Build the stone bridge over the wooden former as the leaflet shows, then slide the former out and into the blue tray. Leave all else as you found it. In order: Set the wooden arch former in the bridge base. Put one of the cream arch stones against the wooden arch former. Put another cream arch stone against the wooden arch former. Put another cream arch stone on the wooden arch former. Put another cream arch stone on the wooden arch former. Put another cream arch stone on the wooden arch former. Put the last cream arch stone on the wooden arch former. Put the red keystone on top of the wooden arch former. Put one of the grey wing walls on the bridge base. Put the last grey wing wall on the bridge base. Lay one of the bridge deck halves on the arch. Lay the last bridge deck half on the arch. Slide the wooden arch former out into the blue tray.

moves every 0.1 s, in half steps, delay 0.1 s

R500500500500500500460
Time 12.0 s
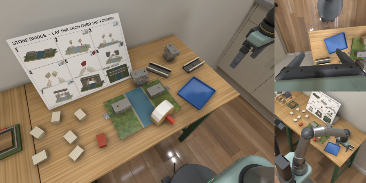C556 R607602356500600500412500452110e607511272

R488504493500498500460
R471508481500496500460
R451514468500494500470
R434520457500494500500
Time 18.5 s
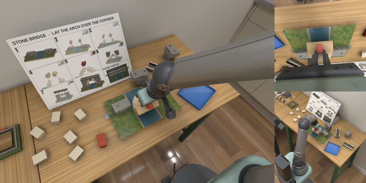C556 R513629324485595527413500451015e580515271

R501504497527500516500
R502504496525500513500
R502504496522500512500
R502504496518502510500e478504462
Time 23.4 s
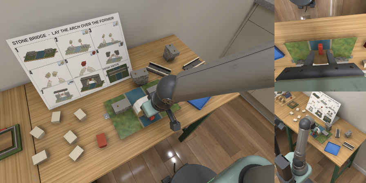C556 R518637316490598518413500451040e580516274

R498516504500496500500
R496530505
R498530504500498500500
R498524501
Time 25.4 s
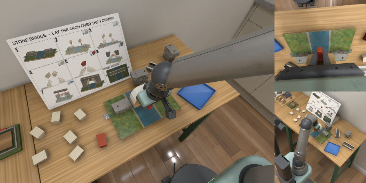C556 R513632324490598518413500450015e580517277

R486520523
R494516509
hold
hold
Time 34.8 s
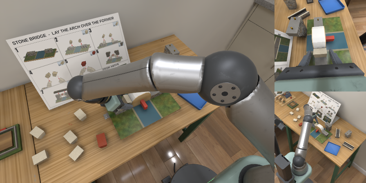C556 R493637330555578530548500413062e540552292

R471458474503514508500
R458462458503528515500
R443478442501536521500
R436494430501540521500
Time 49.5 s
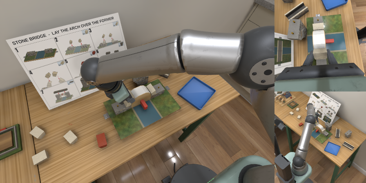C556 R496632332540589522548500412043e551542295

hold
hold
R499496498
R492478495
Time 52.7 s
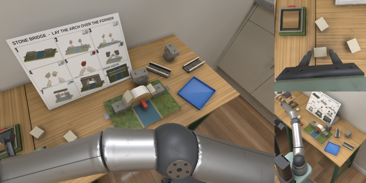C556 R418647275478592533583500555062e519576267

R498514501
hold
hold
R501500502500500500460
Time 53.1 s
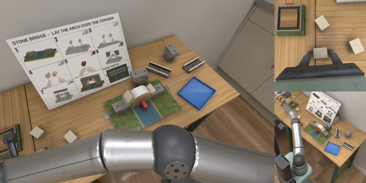C556 R417649275478592533583500555062e518578267

R501500502500500500460
R500500500500500500460
R499500498500500500490
R500496500500502500490
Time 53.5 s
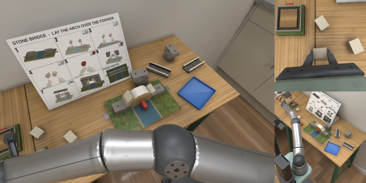C556 R417649275478592533583500555043e518577267

R506480506499504503490
R516462514496508505500
R539456527488518510500
R558460539482524512500e556416571
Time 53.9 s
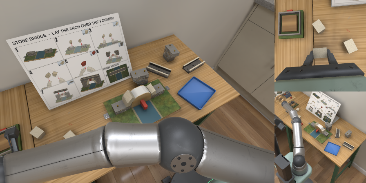C556 R420644277477592532586504551043e520573269

R573462550480528513500
R576466551479530511500
R579468552479528511500
R577470553479528511500
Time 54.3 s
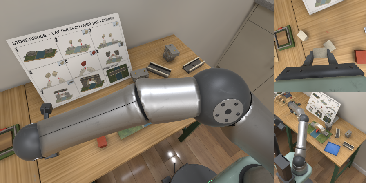C556 R436636288473593524594519529043e534554283

R578472554478530510500
R580474553478530510500
R580474553479528509500
R578472554478528507500
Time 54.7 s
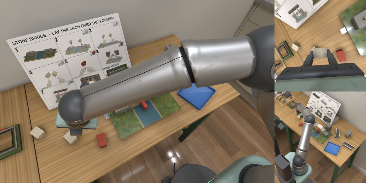C556 R453630300470594515595530504043e552540293

R577472553477530505500
R578472554477530505500
R577474553477528505500
R578474554477528505500
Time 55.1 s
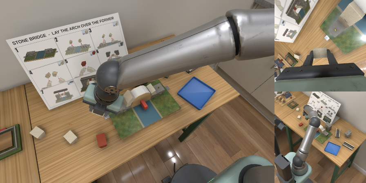C556 R470624312467594507592533477043e569531298

R578472554477528505500e580484524
R577472553476528504500
R578474554476528504500
R580476553475528502500
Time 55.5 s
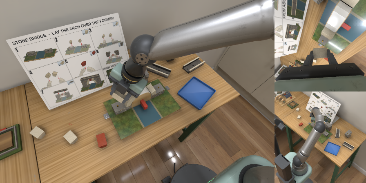C556 R488618323464593497583530452043e587527303

R580478553477528501500
R578486554476528499500
R577502553476528499500
R574520552476528499500
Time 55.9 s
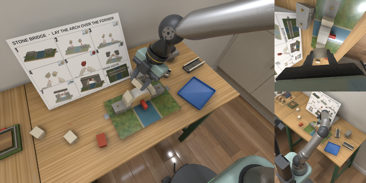C556 R505614335462592488569520431043e601526305

R557540540475528497500
R538556525476528496500
R518554512482522498500
R507542503487516499500
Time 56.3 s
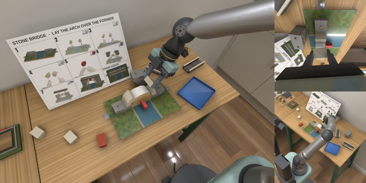C556 R516623343460590480553505416043e609530311

R502524499492508498500
hold
R500500500
hold
R500502500
R497510499
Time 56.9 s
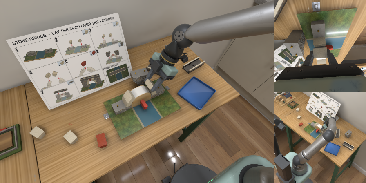C556 R516628343460589477549500413043e608533315

R496518498
R496518498500502500500
R497512499
R498506501
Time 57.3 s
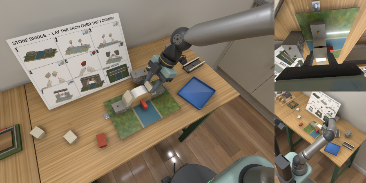C556 R516631343460589478548500412043e607535316

R500502500500500500519
hold
R500500500
hold
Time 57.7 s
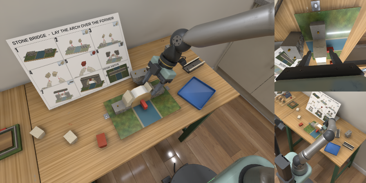C556 R516631343460589478548500412062e607535316

R500496500
R503478501
R504458502
R495444496502496499500
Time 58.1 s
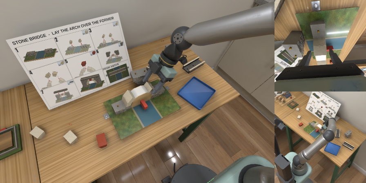C556 R516628343460589478548500412062e608534315

R479442485505492497500
R452460469506490494500
R430482455506490494500
R419500448506490494500
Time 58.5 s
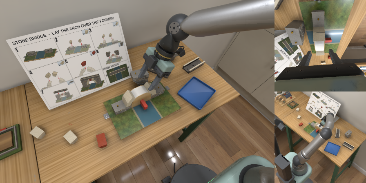C556 R509618338464591478553501415062e604530310

R419512448506490494500
R417520449504490495500
R419524448504490495500
R419526448506490494500
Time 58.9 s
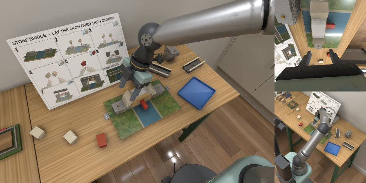C556 R491621326470593479560502420062e589532310

R419526448507490496500
R419526448507490496500
R419526448506490494500
R419526448504490495500
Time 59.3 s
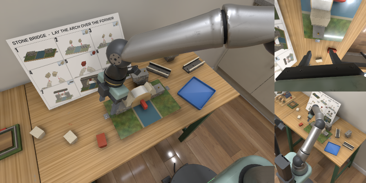C556 R470628313476595481567502426062e567540308

R420526450504490495500
R420526450504490495500
R419528448504490495500
R424532452506490494500
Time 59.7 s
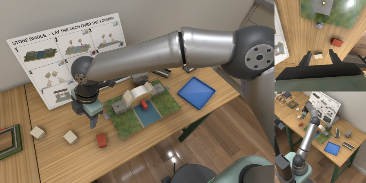C556 R453634302482597482573501431062e549551303

R430532455504490495500
R449532466505492497500
R467528478503494498500
R484516489502496499500
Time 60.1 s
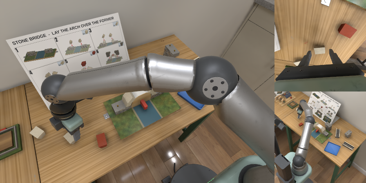C556 R442640295486598484577500436062e538560297

hold
hold
hold
R499516498
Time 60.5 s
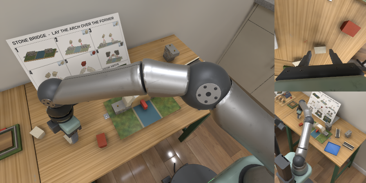C556 R440641294487598484578500437062e536562296

R498532497
R498536497
R499526498
R499518498
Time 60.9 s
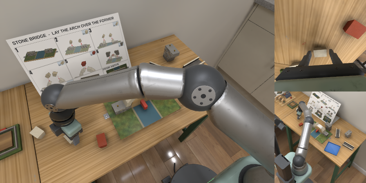C556 R440647293487598484578500437062e535565296

R499514498
hold
hold
R500500500500500500460
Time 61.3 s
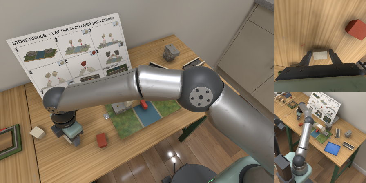C556 R440650293487598484578500437062e534566296

R500500500500500500460
R500500500500500500460
R500500500500500500490
R501496502500500500490
R506482506501502497490
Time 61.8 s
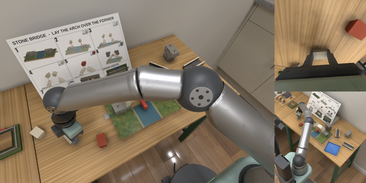C556 R440649293487598484578500437043e534566296

R516464511502504496500
R539452527505508492500
R564446544507512486500e538450511
R580450553509514485500e548446515
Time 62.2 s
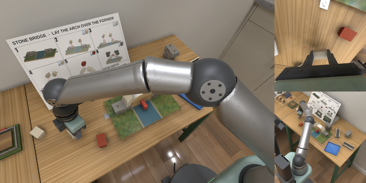C556 R448640299492599488574498432043e540557297

R584454556509514485500
R585456557511514484500
R585458557512514485500
R587458558512514485500
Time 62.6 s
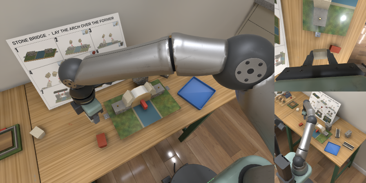C556 R464631310501600496566496425043e548548298

R587458558512514485500
R587460558512514485500
R587460558512514485500
R587462558513514487500
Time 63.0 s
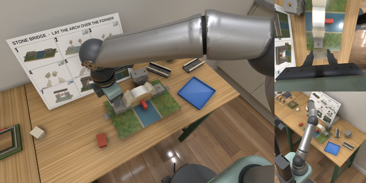C556 R486621324512599505556497417043e562535297

R581470555511514488500
R564490544510510489500
R543512529507508493500
R520530513
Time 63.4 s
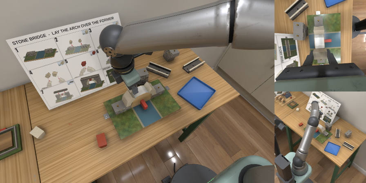C556 R499618333520598511550499413043e567531296

R505536504
R498526501502500499500
hold
hold
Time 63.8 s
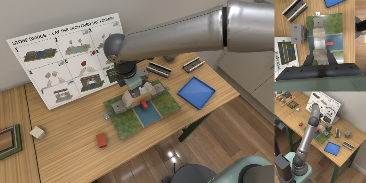C556 R501624335521597512549500413043e566532297

hold
R499510498
R499520498
R498520501
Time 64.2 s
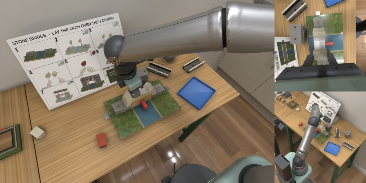C556 R501625334521597512549500413043e566532297

R500514500
R500508500
R500504500498500501519
hold
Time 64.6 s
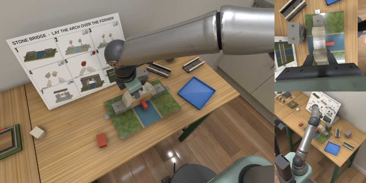C556 R501628334521597512549500413043e565533297

R500498500500500500500
hold
R500496500
R497478499
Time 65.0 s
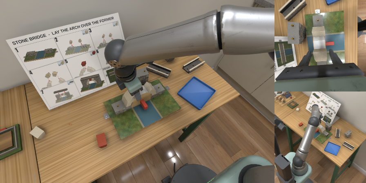C556 R501628334520597511549500413062e566533298

R491460497501502502500
R472454487503510508500
R451462479505518516500
R426478470508522519500
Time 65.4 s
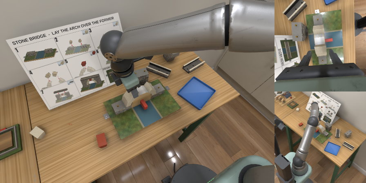C556 R496620333517598512544503410062e566532295

R410496463509524521500
R403512460507526522500e460520493
R406516461505526523489
R407522463504524524500
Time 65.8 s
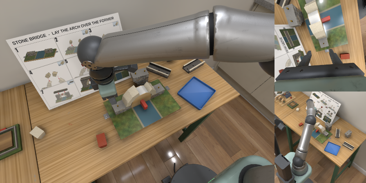C556 R477619325504599515524514404062e559534292

R406524461504524524500
R406524461502526525500
R404524462502526525500
R404524462501524523500
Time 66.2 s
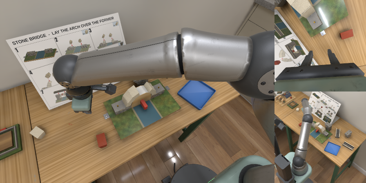C556 R456625316490598518502518402051e549540289

R406524461499524524500
R407524463499524524500
R407524463499524524500
R407528463497524525500
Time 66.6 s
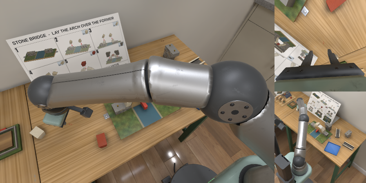C556 R435630307476595521481516403051e537550283

R408526464496524527500
R412528467495522525500
R418528469495522525500
R436528479495518522500
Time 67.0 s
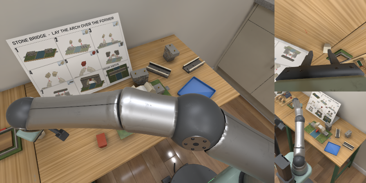C556 R416636299463590522461507408051e526563276

R456526488495514518500
R479516497498508511500
hold
hold
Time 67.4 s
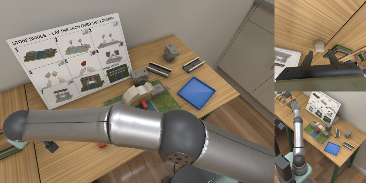C556 R408641296456587524453500412051e522572272

R499500503
hold
hold
R497516502
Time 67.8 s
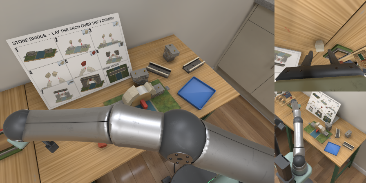C556 R408640297456586524453500412051e522571272

R493532504
R492536505
R493526504
R497518502
